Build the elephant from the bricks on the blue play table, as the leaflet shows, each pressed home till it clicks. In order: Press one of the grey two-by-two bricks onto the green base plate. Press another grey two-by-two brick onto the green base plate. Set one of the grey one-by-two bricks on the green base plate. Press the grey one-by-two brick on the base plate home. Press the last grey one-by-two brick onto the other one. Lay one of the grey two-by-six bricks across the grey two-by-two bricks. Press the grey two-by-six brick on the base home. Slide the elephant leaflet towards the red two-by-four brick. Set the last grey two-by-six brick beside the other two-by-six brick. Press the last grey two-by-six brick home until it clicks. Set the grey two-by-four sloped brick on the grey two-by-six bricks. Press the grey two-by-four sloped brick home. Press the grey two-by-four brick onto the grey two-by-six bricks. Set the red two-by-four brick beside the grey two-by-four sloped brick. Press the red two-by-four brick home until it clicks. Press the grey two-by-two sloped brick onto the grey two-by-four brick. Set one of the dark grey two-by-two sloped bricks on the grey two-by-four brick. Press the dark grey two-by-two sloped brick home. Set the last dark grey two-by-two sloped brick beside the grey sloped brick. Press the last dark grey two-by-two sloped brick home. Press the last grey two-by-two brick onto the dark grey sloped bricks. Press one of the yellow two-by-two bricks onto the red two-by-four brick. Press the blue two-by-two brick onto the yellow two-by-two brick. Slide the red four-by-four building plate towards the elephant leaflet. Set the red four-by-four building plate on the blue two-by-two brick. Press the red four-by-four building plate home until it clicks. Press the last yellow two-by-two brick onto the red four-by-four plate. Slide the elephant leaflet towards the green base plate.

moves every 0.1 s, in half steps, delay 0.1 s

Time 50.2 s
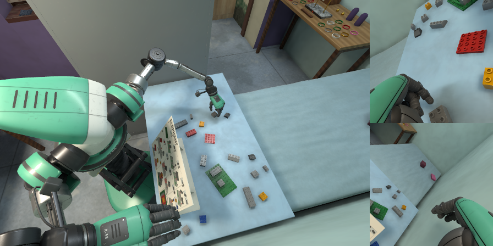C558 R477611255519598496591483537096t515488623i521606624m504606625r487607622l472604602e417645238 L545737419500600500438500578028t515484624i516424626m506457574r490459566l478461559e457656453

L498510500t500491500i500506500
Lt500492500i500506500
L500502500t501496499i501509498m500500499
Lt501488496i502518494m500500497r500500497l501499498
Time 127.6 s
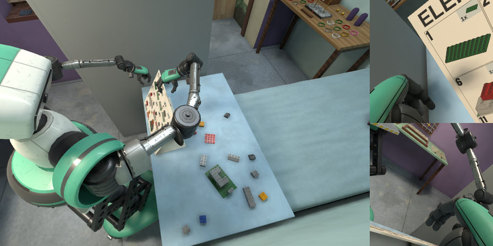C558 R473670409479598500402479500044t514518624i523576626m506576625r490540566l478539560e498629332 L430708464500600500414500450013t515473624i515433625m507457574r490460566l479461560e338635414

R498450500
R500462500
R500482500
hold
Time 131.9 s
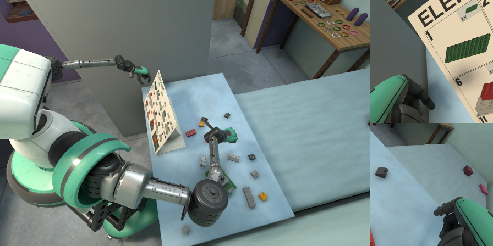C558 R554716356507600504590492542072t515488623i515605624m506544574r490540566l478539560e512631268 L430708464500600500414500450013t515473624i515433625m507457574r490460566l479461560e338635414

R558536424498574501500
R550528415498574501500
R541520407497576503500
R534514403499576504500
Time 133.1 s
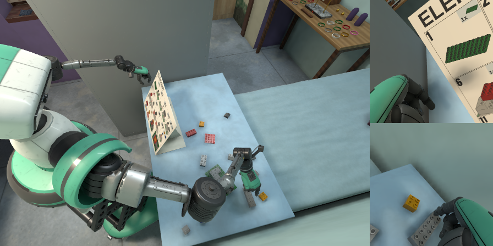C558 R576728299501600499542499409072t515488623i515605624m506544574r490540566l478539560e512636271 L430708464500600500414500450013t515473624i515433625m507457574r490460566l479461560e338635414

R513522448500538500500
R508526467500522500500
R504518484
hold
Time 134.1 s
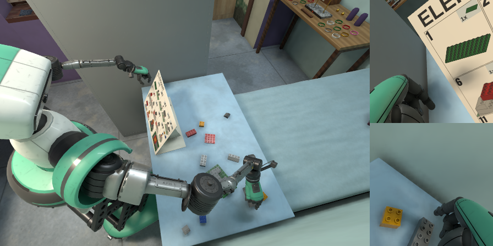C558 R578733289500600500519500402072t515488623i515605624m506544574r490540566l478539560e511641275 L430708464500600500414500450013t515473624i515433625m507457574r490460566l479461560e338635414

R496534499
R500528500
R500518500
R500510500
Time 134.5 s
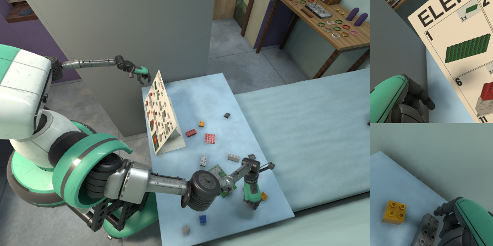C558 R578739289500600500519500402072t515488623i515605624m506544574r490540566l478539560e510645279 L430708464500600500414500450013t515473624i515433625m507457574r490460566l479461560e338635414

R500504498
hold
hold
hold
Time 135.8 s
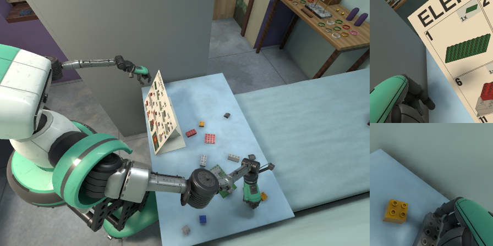C558 R578740289500600500518500402064t515492624i515599625m506544571r490540564l479540558e509646280 L430708464500600500414500450013t515473624i515433625m507457574r490460566l479461560e338635414

Rm500500497l501500498
R500496500m500500497r500500497l500500498
R500478500
R497456503500498500500m500500497r500501497l500500498
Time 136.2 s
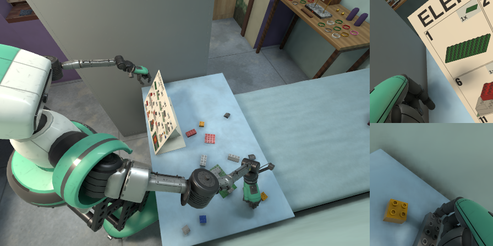C558 R578740289500600500518500402064t515492624i515599626m506544568r490540561l479540555e509646280 L430708464500600500414500450013t515473624i515433625m507457574r490460566l479461560e338635414

R479436518500492500500
R456426537500482500500t501525503m500500497r500501498l500501498
R431430555500474500500
R415446570500470500500
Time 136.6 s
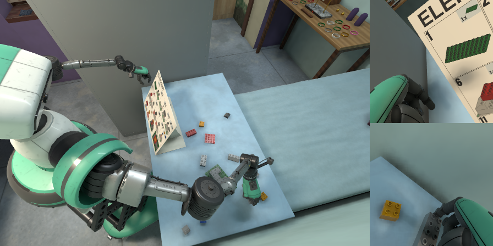C558 R575731291500600500522500402064t515492624i515599626m506544565r490541558l479540553e511637270 L430708464500600500414500450013t515473624i515433625m507457574r490460566l479461560e338635414

R405470577500468502500m500501499r500501499l500501499
R405492577500468502500e502490499
R415512570500470502500
R430524559501476502500r499501499
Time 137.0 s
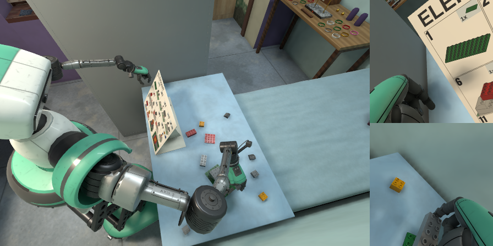C558 R558721305501600500542499409064t515493624i515599626m506545563r490542557l478541552e511632264 L430708464500600500414500450013t515473624i515433625m507457574r490460566l479461560e338635414

R454532536501486502500
R477532517500492502500
R493522504
hold
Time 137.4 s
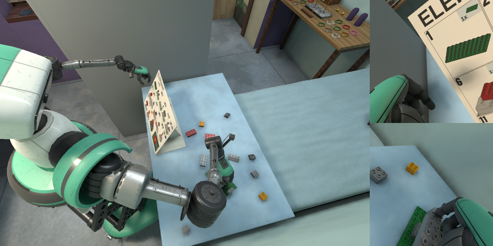C558 R546727316500600500555500417064t515493624i515599626m506545563r489543556l478542551e511635268 L430708464500600500414500450013t515473624i515433625m507457574r490460566l479461560e338635414

hold
hold
R498506500
R496514499
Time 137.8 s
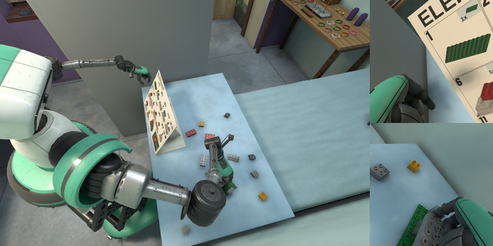C558 R546728316499600500556500417064t515493624i515599626m506545563r489543556l478542551e511636268 L430708464500600500414500450013t515473624i515433625m507457574r490460566l479461560e338635414

R496518499
R496516499
R499512498
R499508498500502500500
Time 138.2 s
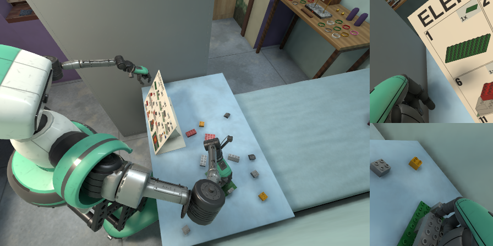C558 R545732316499600499556500417064t515493624i515599626m506545563r489543556l478542551e511637269 L430708464500600500414500450013t515473624i515433625m507457574r490460566l479461560e338635414

R500506500
R500504500
R500504500
R498504500
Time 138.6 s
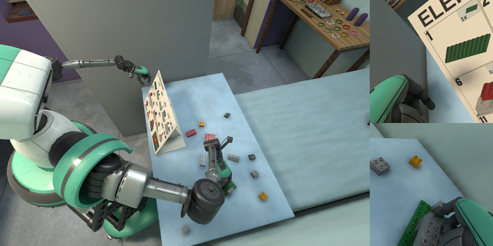C558 R545733316499600500555500416064t515493624i515599626m506545563r489543556l478542551e511638270 L430708464500600500414500450013t515473624i515433625m507457574r490460566l479461560e338635414

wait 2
R500502500t501512502i500487502
R500500500t499500500i500499500
Rt500499500i500501500
R500496502t500499500i500502500
R500474502t500499500i500501500
R500456500t500498500i500501500
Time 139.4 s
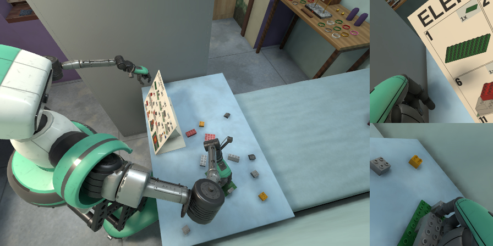C558 R545733316499600499555500416068t515490624i515602625m506545563r489543556l478542551e511638270 L430708464500600500414500450013t515473624i515433625m507457574r490460566l479461560e338635414

R500462500i500503499m500500501r500500501l500500501
Rm500499505r500500503l501498504
Rt500499500i500503499m500500506r500499503l500499503
Rm500500506r500498507l501498505
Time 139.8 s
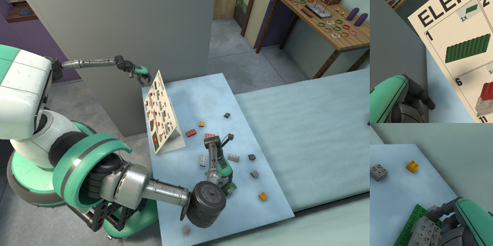C558 R545727316499600500555500416071t515488623i515604624m506545563r489542556l478542552e511635268 L430708464500600500414500450013t515473624i515433625m507457574r490460566l479461560e338635414

Rm500500506r500499504l500500503
R500500498m500499505r500500504
Rr500500502l501500502
R501500496r500499503
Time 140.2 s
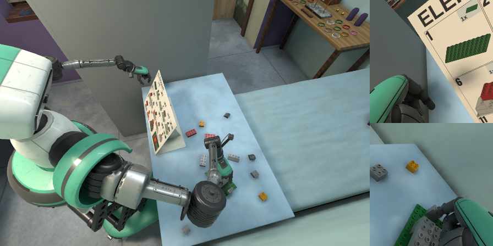C558 R545727316499600500555500416072t515488623i515606624m506544572r490541563l478540557e511635268 L430708464500600500414500450013t515473624i515433625m507457574r490460566l479461560e338635414

Rm500500501r500500502
Rr500500502l500500501
hold
hold
R504500493t500505502i500495502
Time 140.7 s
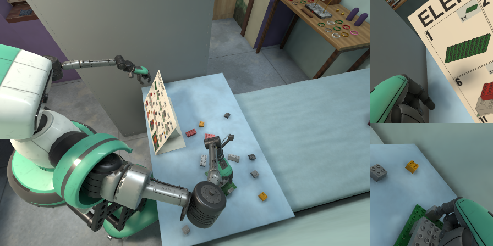C558 R545727315499600500555500416072t515488623i515606624m506544574r490541566l478540559e511635267 L430708464500600500414500450013t515473624i515433625m507457574r490460566l479461560e338635414

R510498486t500511502i500489502
R515498479500502498500t500511501i500489501
R516498475t500503501i500497501
R517498473t500509501i500492501m500500499r500500499l501500499
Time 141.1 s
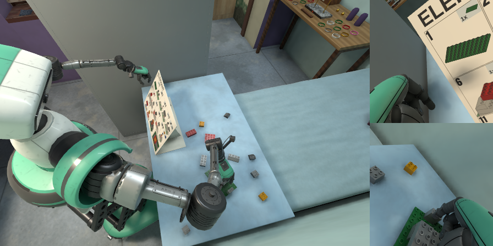C558 R547727313500600500555500416058t515497625i515595626m506544574r490541566l478540559e511634266 L430708464500600500414500450013t515473624i515433625m507457574r490460566l479461560e338635414

R517498473t500501500i500498500m501500500r500499500l501499500
R516502477t500500499i500499499m500500501
R513506481t500498499i500502499m500500501
R507514489t500501499i500499499
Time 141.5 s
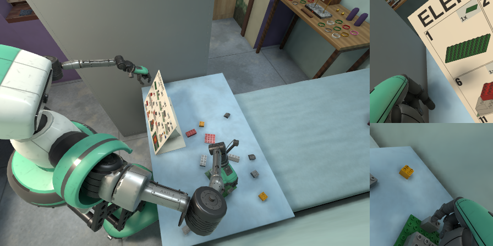C558 R550727308500600500554500416052t515500625i515592626m507544574r490540566l479539559e511633263 L430708464500600500414500450013t515473624i515433625m507457574r490460566l479461560e338635414

R501522496t500503500r500501500
R500530500t500511501i500488501m500500498r500501499l500501499
R500536500t502526499i502475499m500500497r500500497l500500498
R499540498t502502500i500502500m500499500r501500500l500500501
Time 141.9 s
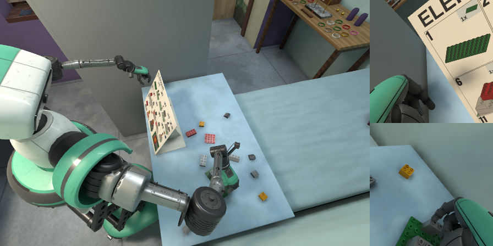C558 R551730306500600501554501416051t513500624i515589625m506544574r490540566l479539559e511633263 L430708464500600500414500450013t515473624i515433625m507457574r490460566l479461560e338635414

R494542499t504502500i501504500m500500501r500500501l500500501
R496542499t503494500i501506500
R497538497t503493500i501505500
R497516495t504491500i502505500
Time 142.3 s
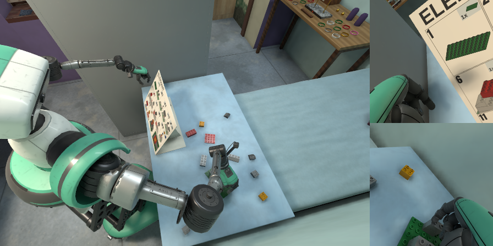C558 R551730307502600499554498416043t513508624i514589625m506543574r490540566l479539559e511635265 L429708464500600500414500450013t515473624i515433625m507457574r490460566l479461560e338635414

R497492495t504490500i502506500
R501478496503500503500t503492499
R496468507t501495499i499500500
R472476536t499500500i499498500
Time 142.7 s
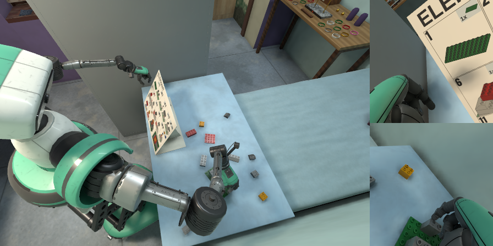C558 R551729306500600499554499416055t517499624i516594625m506544574r490540566l478539560e511633263 L430709464500600500414500450013t515473624i515433625m507457574r490460566l479461560e338635414

R454492563t498503500i499497500
R464500553t498504500e504514532
R488502524t499503500
hold
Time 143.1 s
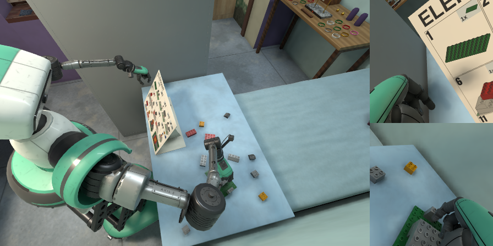C558 R545726315500600500555500416052t516501624i515592625m506544574r490540566l478539560e511635267 L429708464500600500414500450013t515473624i515433625m507457574r490460566l479461560e338635414

hold
hold
hold
hold
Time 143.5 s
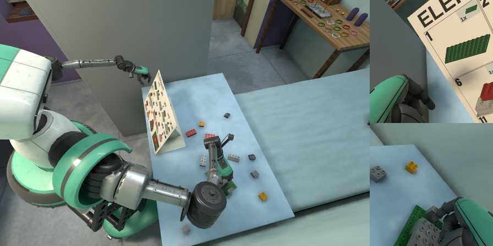C558 R545726316500600500554500416051t515502624i515592625m506544574r490540566l478539560e511635267 L430708464500600500414500450013t515473624i515433625m507457574r490460566l479461560e338635414

hold
R498500500
hold
hold
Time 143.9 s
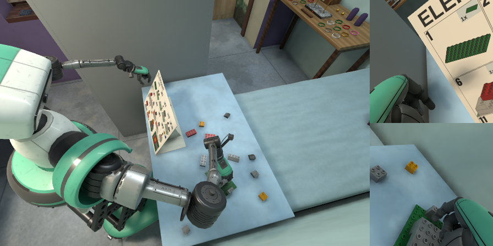C558 R545726316500600500554500416051t515502624i515592625m506544574r490540566l478539560e511635267 L430708464500600500414500450013t515473624i515433625m507457574r490460566l479461560e338635414

hold
R531500458
R557500419
R558502413
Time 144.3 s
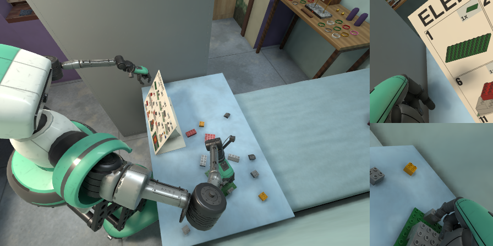C558 R548726310500600500554500416051t515502624i515591625m506544574r490540566l478539560e511634266 L430709465500600500414500450013t515473624i515433625m507457574r490460566l479461560e338635414

R540508440
R520516470
R506522491
R500530500
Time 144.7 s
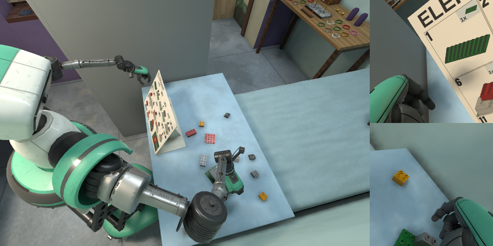C558 R555728300500600501555500416051t515502624i515591625m506544574r490540566l478539560e510630260 L430708464500600500414500450013t515473624i515433625m507457574r490460566l479461560e338635414

R500534502
R498528500
R496532499
hold
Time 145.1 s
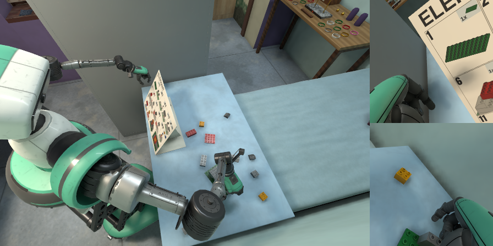C558 R556731300500600503554502416051t514502624i515591625m506544574r490540566l478539560e510632261 L429708464500600500414500450013t515473624i515433625m507457574r490460566l479461560e339635414

R496526501t502501501
R496504501
R496480501
R500466502t501500501
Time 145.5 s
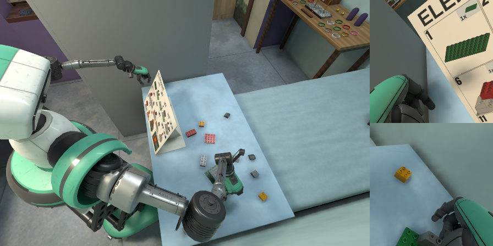C558 R555731300499600503554503416050t516503624i515591625m506544574r490540566l478539560e510631260 L430709464500600500414500450013t515473624i515433625m507457574r490460566l479461560e338635414

R493464513
R456480561t499500500
R424494607
R439502590e508530551
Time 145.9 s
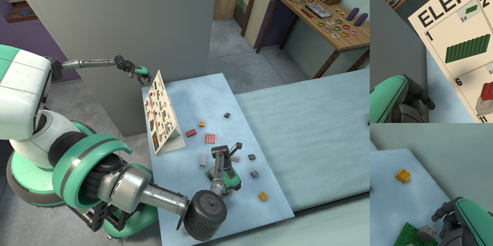C558 R550726308500600501555501416050t516503625i515591625m506544574r490540566l478539560e510631261 L430708464500600500414500450013t515473624i515433625m507457574r490460566l479461560e338635414

R476500539
R499500504
hold
hold
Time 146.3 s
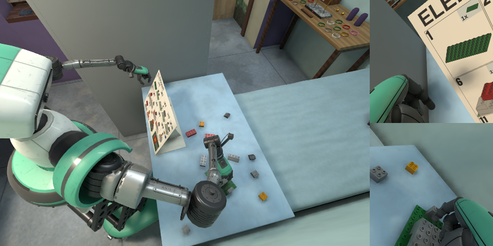C558 R545726316500600500554500416050t515503625i515591625m506544574r490540566l478539560e511635267 L430708464500600500414500450013t515473624i515433625m507457574r490460566l479461560e338635414

hold
R509500513500492502500t500494500i500506500
R522500528500480502500t500491500i500509500
R539504549500466500500
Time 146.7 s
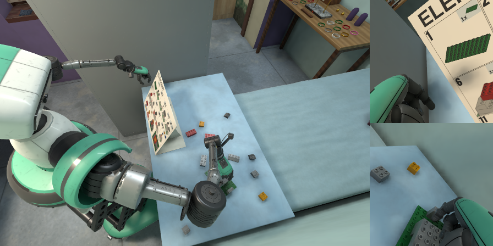C558 R546726317500600500557500418055t515500625i515595625m506544574r490540566l478539560e511635268 L430708464500600500414500450013t515473624i515433625m507457574r490460566l479461560e338635414

R552510564500456498500
R561516577500446498500
R564518582500444500500
R560518574500448500500
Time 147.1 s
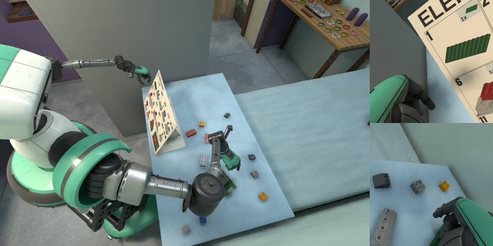C558 R557729331500600500581500441064t515494625i515600625m506544574r490540566l478539560e512638274 L430708464500600500414500450013t515473624i515433625m507457574r490460566l479461560e338635414

R549518561502456499500e499510539
R534520539502470499500
R519520523502484499500
R508516508
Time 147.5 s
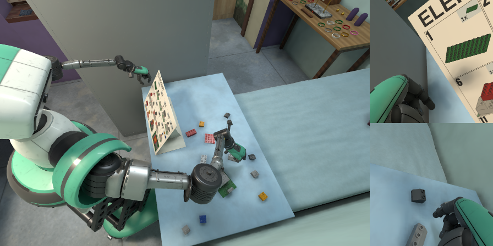C558 R566732341499600500593500464064t515494625i515600625m506544574r490540566l478539560e511641283 L430708464500600500414500450013t515473624i515433625m507457574r490460566l479461560e338635414

R501506502500498498500
hold
hold
R499514498t500502500i500497500
